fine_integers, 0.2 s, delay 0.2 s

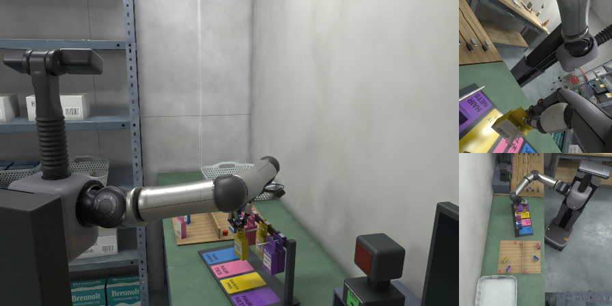R 343 -404 206, 0 0 -100, -65 76 0, 0, tips 14 34 105, 20 44 106, 6 45 105, -8 36 48. Base. Camera -680 -690 721, 92 29 -26, 30 -95 1
34342,-40411,20639,10801,-29500,10,0,1355,3415,10462,2025,4373,10604,571,4525,10515,-834,3586,4803,0,0,0

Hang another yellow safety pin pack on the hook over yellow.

34569,-40629,20463,10801,-29501,-5,0,1587,4443,10090,1949,4106,10445,521,4107,10324,-832,3589,4796,9,4,3
